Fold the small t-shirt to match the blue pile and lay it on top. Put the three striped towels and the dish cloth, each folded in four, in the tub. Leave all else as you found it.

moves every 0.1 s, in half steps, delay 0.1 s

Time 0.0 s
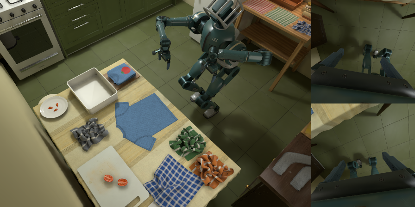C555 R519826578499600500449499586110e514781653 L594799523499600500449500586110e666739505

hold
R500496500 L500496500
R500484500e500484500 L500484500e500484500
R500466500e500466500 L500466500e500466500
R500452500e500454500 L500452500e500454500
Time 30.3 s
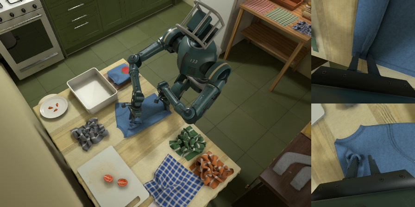C555 R458845458471593475459512590030e465786546 L522848485515597478446526580024e552787432

R473474546 L477478529e467474523
R474460540 L484464524e474474516
R479442531 L490448513e478452508
R485436523 L495438504e486440496
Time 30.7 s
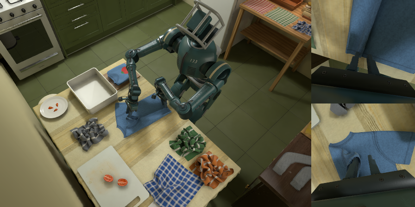C555 R452840468472593475459512590030e460783556 L518843492515597478446526580024e545782437

R489440515 L499440498e491438495
R493454511 L499452498e495444494
R497472505 L500472500e496462498
hold
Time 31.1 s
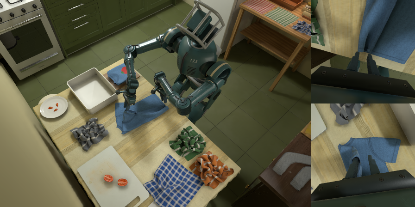C555 R450828471472593475459512590030e457777560 L517831492514597479446526580024e542769437

hold
hold
hold
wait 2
L497508503505500503500
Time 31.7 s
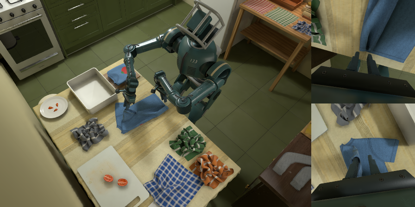C555 R450826472472593475459512590030e457777560 L517830492515597479447526580024e542767437

L494516505512500508500
L492526506517500512500
L491532508520500515500
L494538508521500516500
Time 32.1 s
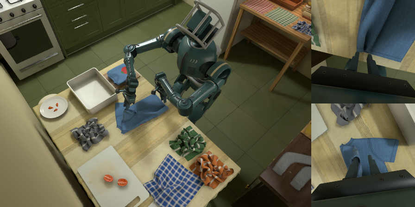C555 R450826472472593475459512590030e457777560 L516833493510599486446517582024e545770434

L495538507520500515500
L497542505515500508500
L497544503
L500542500
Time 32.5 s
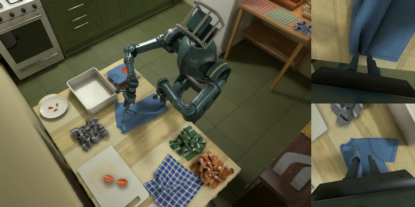C555 R450826472472593475459512590030e457777560 L515841494500600499445501583024e551776430

L500534500
L501526502
L500518500
L502510499
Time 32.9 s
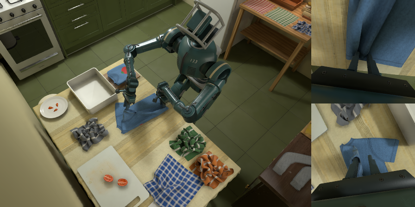C555 R450826472472593475459512590030e457777560 L515848495500600500445500583024e552781430

hold
L500502500
hold
hold
R502500496500500500495 L500502497500500500495
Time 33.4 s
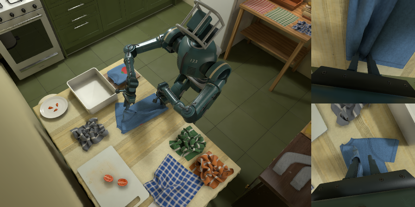C555 R450826472472593475459512590030e457777560 L515850495500600500445500583024e552781431

R504498492 L502502496
R505498488500500500495 L503502495501500502495
R505498488 L503500495501500502495
R505498491500500500495 L502502496500500500495
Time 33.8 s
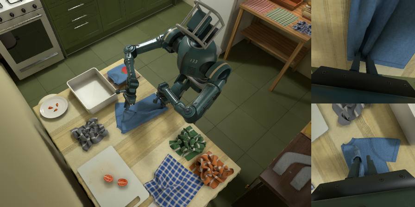C555 R451826470472593475459512590021e458777559 L515850494500600500445500583014e552781430

R502498493 L502502496500500500496
R500500497500500500495 L502502499500500500497
L500502500500500500497
R500500500500500500497
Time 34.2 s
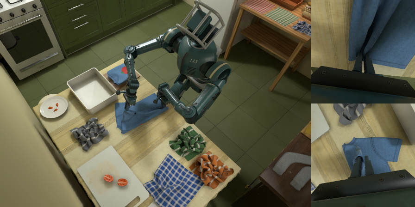C555 R451826469472593475459511590011e458777557 L516850493500600500445500583005e553781429

L500502500500498500497
R500500500500500500497
hold
hold
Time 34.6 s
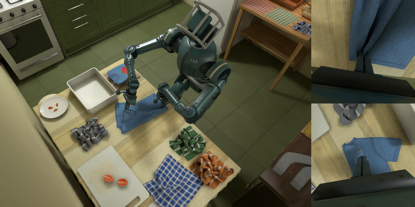C555 R451826469472593475459511590002e458777557 L516850493500600500444500583002e553781429

hold
L500502500500500500505
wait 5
R504492492 L500492500
R507484484 L502482499
R511476475e504480476 L505474496
R512472474 L506468492
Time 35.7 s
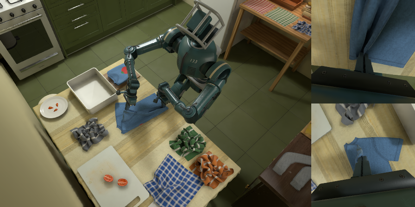C555 R452824467472593475459511590002e458776555 L516847493500600500444500583002e553780429

R514470470 L506466492e505474488
R516474469 L506468492
R517474467 L509470490
R517476467 L510474487
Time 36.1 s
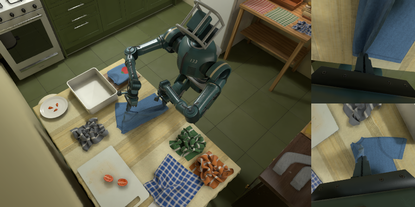C555 R455818460472593475459511590002e460772549 L517840491500600500444500583002e554776427

R516476466500496500500 L510474487
R517478465497494500500 L510474487
R519478466497492500500 L513476484
R520478465497490503500 L513478481
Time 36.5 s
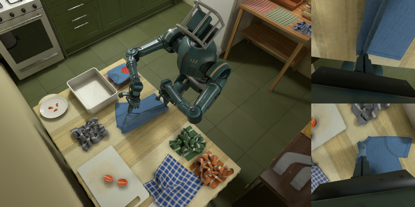C555 R458813454472593474457512589002e463770542 L519835489500600500444500583002e557773424

R519480463497488503500 L513480479
R521484462496488501500 L515484477502500499500
R522488464497490500500 L516488476
R523494462498492501500 L518494475
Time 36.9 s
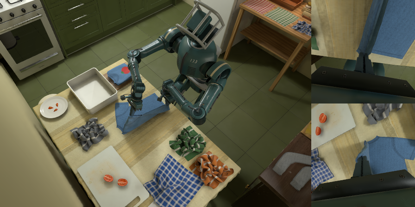C555 R463809446474592470450513585002e466768536 L522831484500600500444500583002e562770421

R523502462498494501500 L519502473
R523510462 L518510472
R522516466 L519520473
R520520468 L518524475
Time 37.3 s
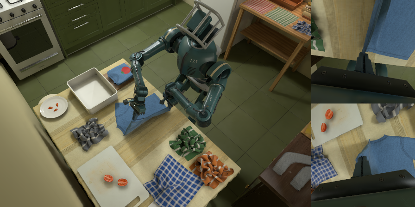C555 R468810437474591468446514583002e471768529 L527832478500600500444500583002e569770417

R517520473e522502474 L518524477
R513520479e517500480 L513522481
R510514484 L510518487
R508512488 L508514491
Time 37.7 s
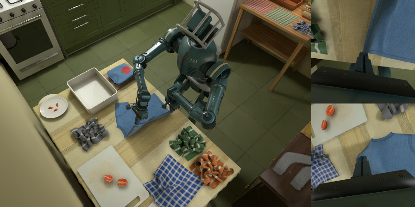C555 R471814432474591468446514583002e476768524 L530836474500600500444500583002e575772414

L505508496
hold
hold
hold
hold
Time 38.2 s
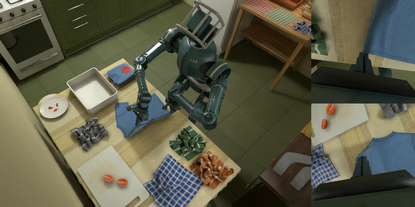C555 R472815431474591468446514583002e477769523 L531838472500600500444500583002e577773414

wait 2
R499510496 L500506497
R498522494 L500512497
R493530498 L499512498
R485530507 L497510503
R478524524 L494506508
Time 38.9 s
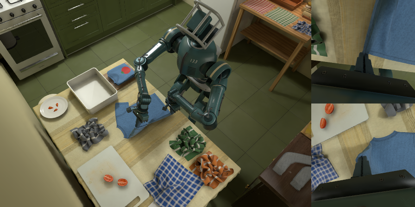C555 R472818430474591468446514583002e478771522 L531840472500600500444500583002e577774414

R477514532 L490502513e483496504
R475508536 L490500516
R475510536 L490500516
R475514536503504497500 L490500513495500497500
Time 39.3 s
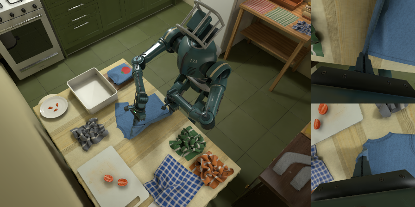C555 R467822436474591468446514583002e473774528 L529841474500600500444500583002e574774415

R475520536505508496500 L490502513488500492500
R477524535506510495500 L490504513484500490500
R477528532506510495500 L490506513484500490500
R480528529506510495500e492506515 L491508510485500492500
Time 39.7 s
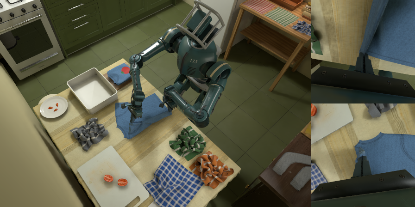C555 R462826443475592471449513585002e469776534 L527841477504600495445507583002e565774419

R482530528506510495500e492504515 L491508510485500492500
R480530529506510498500 L493508511485500489500
R480530529506508498500 L495508509487500490500
R483532530503506497500 L495510509
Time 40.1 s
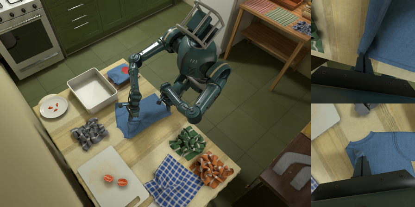C555 R457833450476595478457510590002e467778537 L525843480512598482445522581002e555775426

R482532528 L494510508497502500500
R483532527500500500500 L492512509
R483532527 L494512508500500500500
R485530523 L496510508
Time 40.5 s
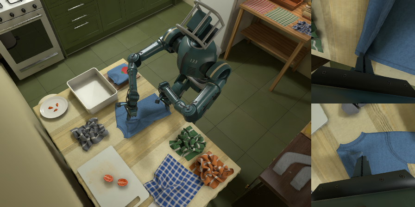C555 R454839456477595480460510591002e465781542 L524845482514597478447526581002e551776429

R487524519 L498508507
R492520515 L498508504
R492512509 L498506501
R495506504
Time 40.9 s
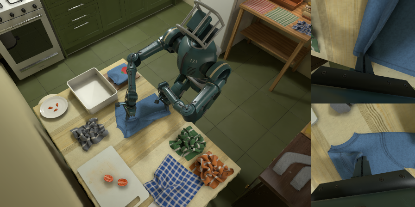C555 R451845460477595480459510591002e464784546 L523847483514597479446526580002e551778430

hold
hold
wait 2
R503500497500500500528 L498500501500500500513
hold
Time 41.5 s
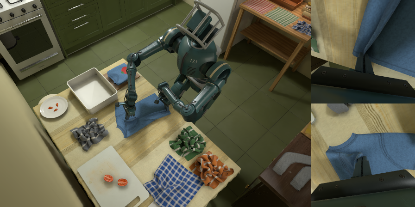C555 R450846461477595480459510591002e464784547 L523847483514597479446525580002e550778430

hold
R502500499 L498500501
R506496495 L498492501
R512490493 L500484500
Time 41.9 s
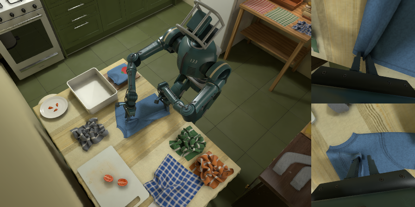C555 R451846460477595480459510591030e464784546 L523847484514597479446525580015e550778431

R518480493 L500476500
R520474493 L500470503
R520468493 L498464504
R517466496 L495458504e493472501
